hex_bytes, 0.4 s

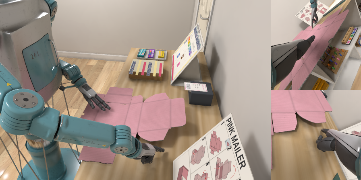R 30 684 511, -6 100 -3, 87 7 49, 0, tips 26 84 87, 27 145 95, 5 40 64. L -211 705 876, 21 97 -14, -79 26 56, 27, tips 56 -104 74, 27 -140 102, 4 -152 104. Base. Camera 1489, 0 56 83, 100 -1 0

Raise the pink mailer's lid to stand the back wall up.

8E49F57657138006E2FFF80080080080080080080080080080984C92A7FD7FD7F7B7580080080080080080080080E80F800800800
